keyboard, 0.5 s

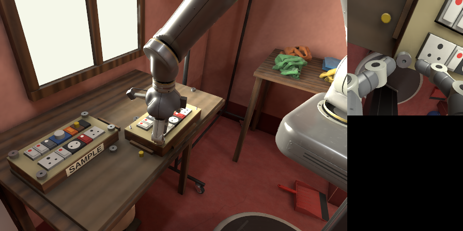R -6 464 572, 0 99 11, 19 -10 98, 27, tips 0 -26 176, 30 121 160, 0 24 178, -30 122 160. Camera 566, 4 57 82, 100 -7 0

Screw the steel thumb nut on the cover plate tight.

> q63 l7 index 0 2 -1 ring 0 0 -1
